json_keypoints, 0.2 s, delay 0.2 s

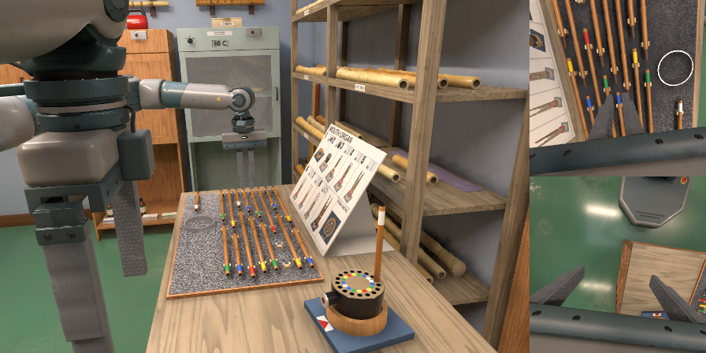R 469 -230 278, 0 0 -100, 0 100 0, 128. L 653 528 119, 1 -2 -100, -100 -1 -1, 17. Base. Camera 567 -526 489, 13 94 -31, 99 -14 -3
{"right": {"points": [469.1, -229.9, 398.0, 468.7, -303.9, 278.0, 468.8, -155.9, 278.0]}, "left": {"points": [651.1, 530.7, 238.9, 634.3, 527.8, 118.7, 671.0, 528.2, 119.2]}, "base": [0.0, 0.0, 0.000]}

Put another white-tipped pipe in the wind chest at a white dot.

{"right": {"points": [468.9, -229.6, 397.9, 468.5, -303.7, 277.9, 468.6, -155.7, 277.8]}, "left": {"points": [626.4, 577.7, 188.4, 607.8, 598.5, 70.2, 644.5, 598.4, 70.1]}, "base": [0.0, -0.1, 0.000]}
